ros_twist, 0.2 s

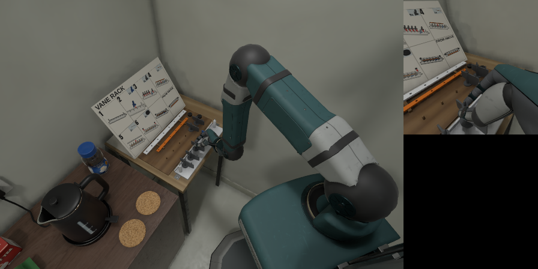R 548 176 78, 32 63 -71, 88 -47 -2, 1, tips 15 35 124, 16 57 125, 7 45 65. Base. Camera -9 342 878, 59 -20 -79, -32 -95 0

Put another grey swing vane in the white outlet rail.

twist: {linear: {x: 0.001, y: 0.002, z: -0.049}, angular: {x: -0.02, y: 0.02, z: 0.00}}
gripper: {position: 0.000}
thumb: {thumb_x: 0.000, thumb_y: 0.000, thumb_z: 0.000}
index: {index_x: 0.000, index_y: 0.000, index_z: 0.000}
middle: {middle_x: 0.000, middle_y: 0.000, middle_z: 0.000}
cmd_vel: {linear: {x: 0.000, y: 0.000}, angular: {z: 0.00}}
